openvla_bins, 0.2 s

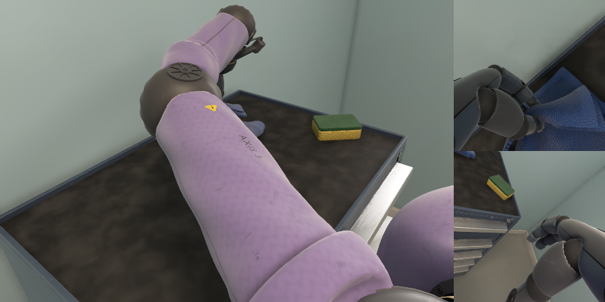R 446 -28 486, 3 85 53, -11 -52 84, 83, tips 17 -11 104, 26 92 107, 7 92 107. L -35 -92 777, 10 88 47, 79 22 -58, 3, tips 17 -27 107, 26 -46 107, 7 -46 107. Camera 407, -2 -85 -53

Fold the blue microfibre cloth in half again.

128 128 128 128 128 128 255 128 128 128 128 128 128 128 128 128 126 129 129 127 128 128 0 128 128 128 128 128 128 128 128 128
